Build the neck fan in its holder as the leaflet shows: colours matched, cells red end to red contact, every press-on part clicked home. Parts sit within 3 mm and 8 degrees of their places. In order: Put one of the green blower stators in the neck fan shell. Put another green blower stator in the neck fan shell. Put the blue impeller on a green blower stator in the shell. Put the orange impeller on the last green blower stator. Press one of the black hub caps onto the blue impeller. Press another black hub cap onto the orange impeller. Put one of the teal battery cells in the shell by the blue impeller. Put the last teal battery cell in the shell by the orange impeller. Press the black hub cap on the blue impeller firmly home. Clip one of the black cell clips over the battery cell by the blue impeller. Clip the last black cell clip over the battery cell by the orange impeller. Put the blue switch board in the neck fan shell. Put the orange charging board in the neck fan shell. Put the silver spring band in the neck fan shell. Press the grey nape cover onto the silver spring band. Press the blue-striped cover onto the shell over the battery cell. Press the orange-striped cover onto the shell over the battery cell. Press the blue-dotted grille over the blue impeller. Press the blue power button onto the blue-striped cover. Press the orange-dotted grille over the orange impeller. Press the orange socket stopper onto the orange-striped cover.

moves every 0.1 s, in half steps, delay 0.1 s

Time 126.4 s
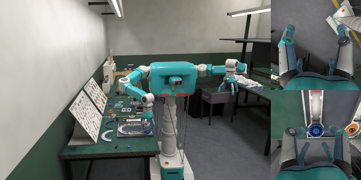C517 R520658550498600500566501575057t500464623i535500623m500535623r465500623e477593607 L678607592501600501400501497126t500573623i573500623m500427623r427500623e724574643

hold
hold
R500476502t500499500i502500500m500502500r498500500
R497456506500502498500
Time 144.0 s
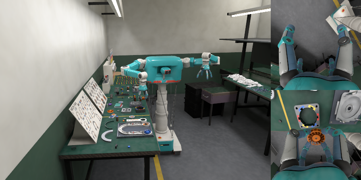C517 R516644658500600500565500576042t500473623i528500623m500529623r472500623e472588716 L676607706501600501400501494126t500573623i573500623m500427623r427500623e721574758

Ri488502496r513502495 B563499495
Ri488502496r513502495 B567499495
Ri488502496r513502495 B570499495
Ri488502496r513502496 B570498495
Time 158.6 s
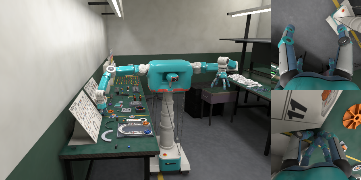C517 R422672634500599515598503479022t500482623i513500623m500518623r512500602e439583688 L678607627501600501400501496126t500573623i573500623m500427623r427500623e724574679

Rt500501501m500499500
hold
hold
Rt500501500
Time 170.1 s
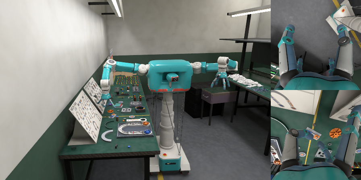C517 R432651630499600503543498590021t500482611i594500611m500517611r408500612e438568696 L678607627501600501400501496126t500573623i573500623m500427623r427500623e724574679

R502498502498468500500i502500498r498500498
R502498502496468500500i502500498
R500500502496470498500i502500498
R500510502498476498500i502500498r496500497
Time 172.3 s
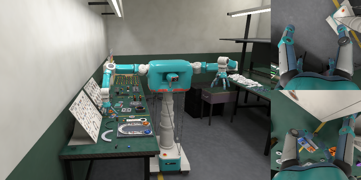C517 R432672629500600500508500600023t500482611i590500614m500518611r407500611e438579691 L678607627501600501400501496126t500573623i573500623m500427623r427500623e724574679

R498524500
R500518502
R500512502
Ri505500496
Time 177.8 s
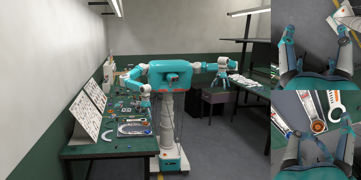C517 R518650581500600500590500543008t500490611i580500620m500511611r419500620e476593641 L678607627501600501400501496126t500573623i573500623m500427623r427500623e724574679

B516500500
R500498498 B531500501
B544500502
B550500502
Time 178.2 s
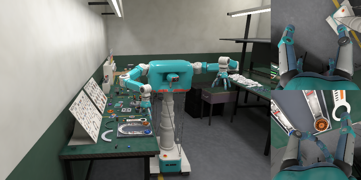C517 R518650569500600500590500543008t500490611i580500620m500511611r419500620e476592628 L679607615501600501400501496126t500573623i573500623m500427623r427500623e724574666

B550500503
B543500503
B530500502
B514500501
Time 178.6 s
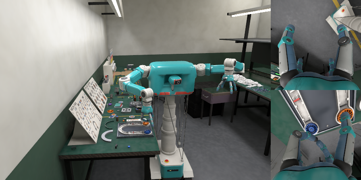C517 R520651550500600500590500544008t500490611i580500620m500511611r419500620e477592610 L680607597501600501400501495126t500573623i573500623m500427623r427500623e725574650

hold
hold
hold
hold
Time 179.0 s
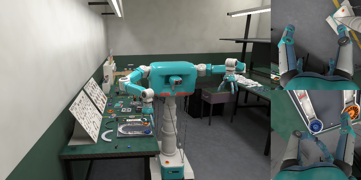C517 R520650549500600500590500544008t500490611i580500620m500511611r419500620e478592609 L680607597501600501400501495126t500573623i573500623m500427623r427500623e725574649

hold
hold
R500510502 B500500500
R498528502
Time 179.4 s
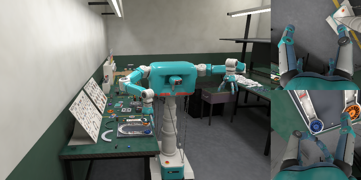C517 R520650549500600500590500544008t500490611i580500620m500511611r419500620e478593609 L680607597501600501400501495126t500573623i573500623m500427623r427500623e725574649

R498546502
R498552504
R500546504500500502500
R500534500
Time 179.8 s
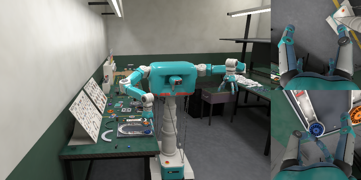C517 R520662550499600500590501544008t500490611i580500620m500511611r419500620e479598609 L680607597501600501400501495126t500573623i573500623m500427623r427500623e725574649

R500522500
R498512502
R500504502
R500500502
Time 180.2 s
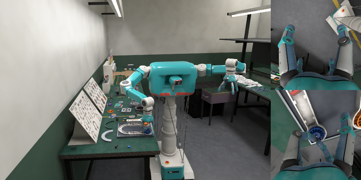C517 R520665550499600500590501544008t500490611i580500620m500511611r419500620e480600609 L680607597501600501400501495126t500573623i573500623m500427623r427500623e725574649

hold
hold
hold
Rt500504496m500495497
hold
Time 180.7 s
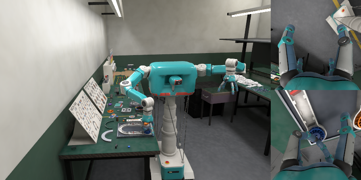C517 R520665550499600500590501544008t500490611i580500620m500511611r419500620e479600609 L680607597501600501400501495126t500573623i573500623m500427623r427500623e725574649

R500498504
R499500506500500498500
hold
hold
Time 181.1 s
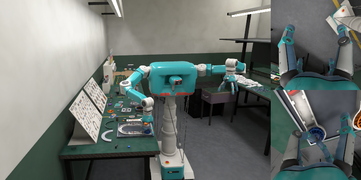C517 R520666550500600500590500544008t500490610i580500620m500511612r419500620e479600610 L680607597501600501400501495126t500573623i573500623m500427623r427500623e725574649

R502502502
R502508502
R500508502
R500504500
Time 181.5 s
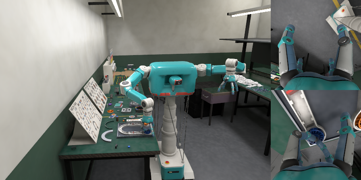C517 R520668550500600500590500544008t500490610i580500620m500511612r419500620e479601610 L680607597501600501400501495126t500573623i573500623m500427623r427500623e725574649

R500502500
Rt500503498m500494496
R500500502
hold
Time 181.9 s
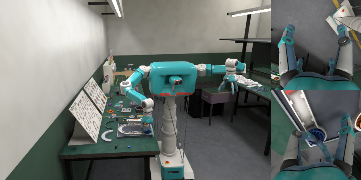C517 R520668550500600500590500544008t500490611i580500620m500511611r419500620e479601610 L680607597501600501400501495126t500573623i573500623m500427623r427500623e725574649

hold
Rt500503499m500496498
Rt500501499m500498499
R500498502t500499500m500501500
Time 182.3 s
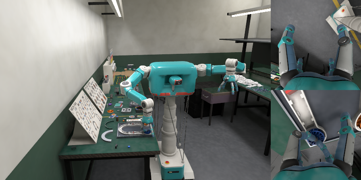C517 R520668550500600500590500544008t500489611i580500620m500511611r419500620e479601610 L680607597501600501400501495126t500573623i573500623m500427623r427500623e725574649

Rt500498500m500502500
Rt500496500m500504500
Rt500495500m500505500
Rt500496500i508500495m500505500r493500495
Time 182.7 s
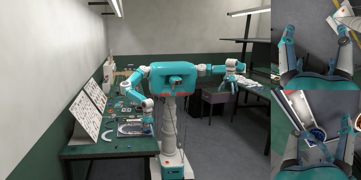C517 R520668550500600500590500544015t500486611i580500620m500514611r419500620e479601610 L680607597501600501400501495126t500573623i573500623m500427623r427500623e725574649

Rt500497500i511500493r491500494
Ri511500493r488500491
Ri510500493r491500493
Ri507500495r494500495
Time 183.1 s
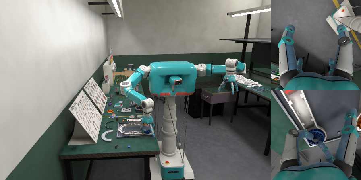C517 R520668550500600500590500544021t500483611i593500612m500517611r407500611e479601610 L680607597501600501400501495126t500573623i573500623m500427623r427500623e725574649

R500494500r496500497
R500490502i502500498
R500478502i502500498
R500466502
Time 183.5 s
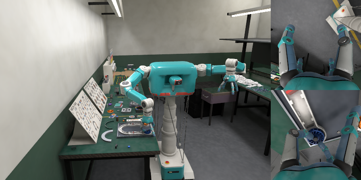C517 R520665550500600500590500544021t500483611i594500611m500517611r404500609e479600610 L680607597501600501400501495126t500573623i573500623m500427623r427500623e725574649

R500466502i503500497
R500472502
R500480502
R500484502i502500498
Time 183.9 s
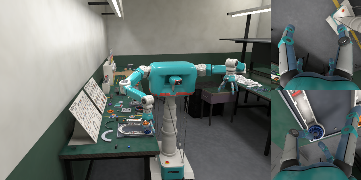C517 R520661550500600500590500544021t500483611i594500610m500517611r404500609e478598610 L680607597501600501400501495126t500573623i573500623m500427623r427500623e725574649

hold
R500494500
hold
R500496502
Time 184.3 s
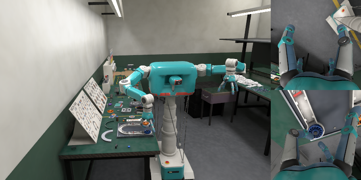C517 R520660550500600500590500544021t500483611i594500611m500517611r404500609e478597609 L680607597501600501400501495126t500573623i573500623m500427623r427500623e725574649

Ri502500498
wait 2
R500502500t500505500i503500497m500495500
R500506500
R500510502m500495500
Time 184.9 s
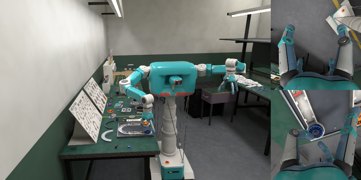C517 R520661550500600500590500544013t500487611i593500612m500514611r404500609e478597609 L680607597501600501400501495126t500573623i573500623m500427623r427500623e725574649

R500508502t500504500m500495500
R500508500t500504500m500495500
R502508500t500504500m500495500
R502510502t500504500m500495500
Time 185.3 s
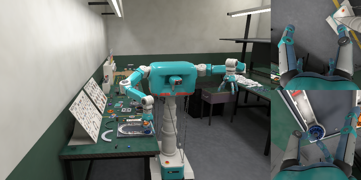C517 R520663550500600500590500544005t500491611i593500612m500509611r404500609e479599609 L680607597501600501400501495126t500573623i573500623m500427623r427500623e725574649

R500508502t500504500m500495500
R500508502t500505501m500495500
R500508502t500501500m500498499
R500508502t500504497i502500498m500492495r501500501
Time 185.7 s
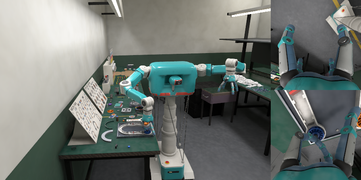C517 R520666550500600500590500544000t500494612i593500612m500505612r404500609e479600609 L680607597501600501400501495126t500573623i573500623m500427623r427500623e725574649

R498508500t500503497i499500500m500495496r504500503
R498506500t500503498i499500501m500495497r504500504
R500502502r504500503
R502500502i501500499r504500503
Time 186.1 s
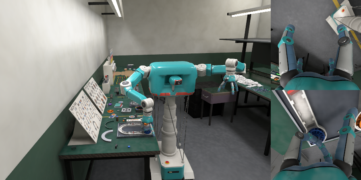C517 R520667550500600500590500544000t500495611i590500614m500504611r408500612e479601610 L680607597501600501400501495126t500573623i573500623m500427623r427500623e725574649

Rt500504498m500494496
Rt500508494m500488491r504500503
Rt500511491i496500503m500484486r506500504
Ri494500504
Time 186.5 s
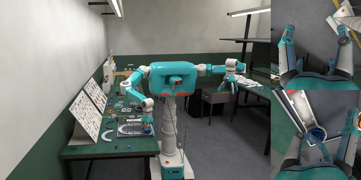C517 R520667550500600500590500544000t500495611i590500614m500504611r412500615e480601610 L680607597501600501400501495126t500573623i573500623m500427623r427500623e725574649

R500504502r506500504
R500510502i494500504r506500503
R500514502t500510492i494500503r505500503
R500518502500500500500i494500503m500484487r504500502
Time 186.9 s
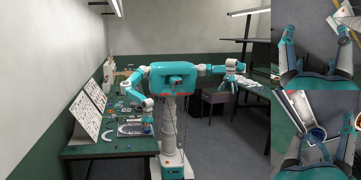C517 R520668550500600500590500544000t500496610i583500618m500504610r420500620e480601610 L680607597501600501400501495126t500573623i573500623m500427623r427500623e725574649

R498520502m500485488r504500502
R498522502i495500502
Rr503500501
hold
Rm500485489
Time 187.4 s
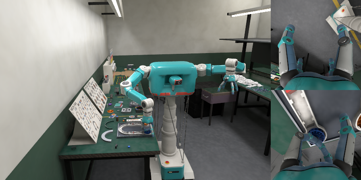C517 R520668550500600499590500544000t500496609i576500621m500504609r424500622e480601610 L680607598501600501400501495126t500573623i573500623m500427623r427500623e725574649

R498520502
R498514502
R500506502
R500502502
R500498502
hold
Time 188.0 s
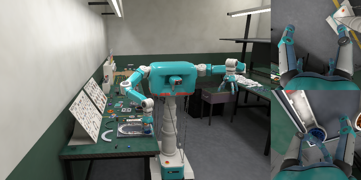C517 R520668550500600500590500544000t500496610i576500621m500504610r424500622e479601610 L680607597501600501400501495126t500573623i573500623m500427623r427500623e725574649

hold
R498478502t500509493
R500456504t500504496i505500498m500492493r495500498
R499430508t500494499i511500494m500504498r488500494
R498418520500498500500t500487501i515500491m500513501r485500491
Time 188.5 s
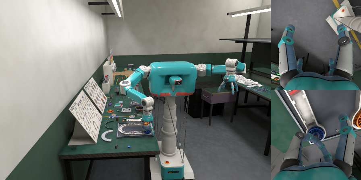C517 R520660551500600500590500544000t500494610i580500620m500504609r420500620e477597610 L680607597501600501400501495126t500573623i573500623m500427623r427500623e725574649

R495434548500488500500t500487502m500514502
R495466578500476500500i510500493r491500493
R491486594500472500500t500497500i507500495r493500494
R491494598502472500500i505500496
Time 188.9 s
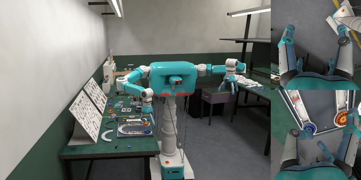C517 R519651562500600499584501554021t500482612i593500611m500517611r408500612e467592616 L680607597501600501400501495126t500573623i573500623m500427623r427500623e725574649

R493498598502474500500
R495500596502474500500
R495500578502478500500i501500499
R494498558502484500500
